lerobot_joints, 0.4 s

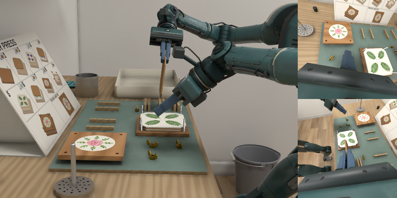R joints 68 57 -55 99 -62 74 -55, 475 -168 188, 6 76 -64, 100 0 9, 3. L joints 91 58 -97 128 -138 61 69, 499 169 117, 72 -19 -67, -25 -97 0, 0. Torso joints 311. Base. Camera 530 1041 392, 0 -96 -27, -100 0 2
{"right_j1.pos": 68.5, "right_j2.pos": 57.5, "right_j3.pos": -54.6, "right_j4.pos": 99.2, "right_j5.pos": -62.2, "right_j6.pos": 74.1, "right_j7.pos": -54.9, "right_grip.pos": 3, "left_j1.pos": 90.7, "left_j2.pos": 58.4, "left_j3.pos": -97.1, "left_j4.pos": 128.3, "left_j5.pos": -137.7, "left_j6.pos": 61.1, "left_j7.pos": 69.3, "left_grip.pos": 0, "t1.pos": 310.9, "forward.pos": 0.0, "left.pos": 0.0, "turn_left.pos": 0.0}

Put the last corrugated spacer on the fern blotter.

{"right_j1.pos": 64.4, "right_j2.pos": 58.7, "right_j3.pos": -55.5, "right_j4.pos": 117.8, "right_j5.pos": -81.1, "right_j6.pos": 53.7, "right_j7.pos": -51.3, "right_grip.pos": 0, "left_j1.pos": 90.7, "left_j2.pos": 58.4, "left_j3.pos": -97.1, "left_j4.pos": 128.3, "left_j5.pos": -137.7, "left_j6.pos": 61.1, "left_j7.pos": 69.3, "left_grip.pos": 0, "t1.pos": 310.8, "forward.pos": -0.1, "left.pos": 0.0, "turn_left.pos": 0.0}
